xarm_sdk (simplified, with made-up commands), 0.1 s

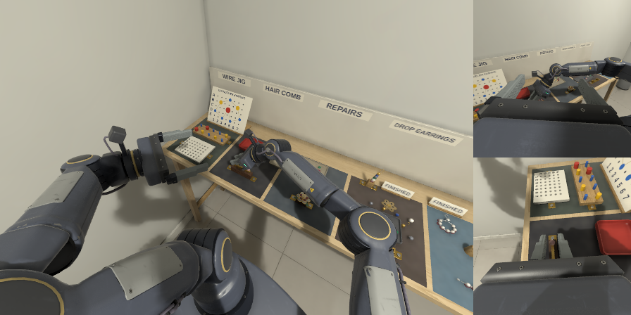R 389 433 70, -16 72 -67, 98 22 0, 23. L 183 367 320, 95 -30 -11, -32 -94 -12, 110. Base. Camera 27 59 645, 48 48 -73, 71 -70 0
right.set_servo_cartesian([388.7, 433.2, 70.3, 179.6, -47.7, 103.1])
right.set_gripper_position(174)
left.set_servo_cartesian([183.0, 367.2, 320.4, -131.6, -80.9, -66.6])
left.set_gripper_position(850)
base.move(0.0, 0.0, 0.0)

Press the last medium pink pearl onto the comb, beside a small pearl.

right.set_servo_cartesian([394.6, 410.2, 87.1, 179.8, -48.2, 101.5])
left.set_servo_cartesian([182.7, 367.1, 320.4, -131.5, -80.8, -66.7])
base.move(-0.2, 0.0, 0.0)
